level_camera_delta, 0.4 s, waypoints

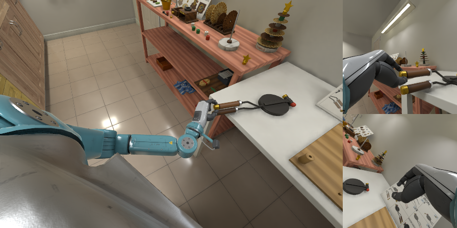R 524 231 205, 21 87 45, 37 -50 79, 12, tips 15 28 124, 15 67 126, 6 44 74. L 185 456 386, 72 41 55, 17 67 -73, 7, tips 15 -32 124, 15 -63 126, 6 -45 63. Base. Head 38 52. Camera 521, 0 79 61, 100 0 0

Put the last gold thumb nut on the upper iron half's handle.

R500500500500500500501t500500501i501500500m500500500 L501501498555501512493t502482494i503518494m500500500 B500500500 E500500
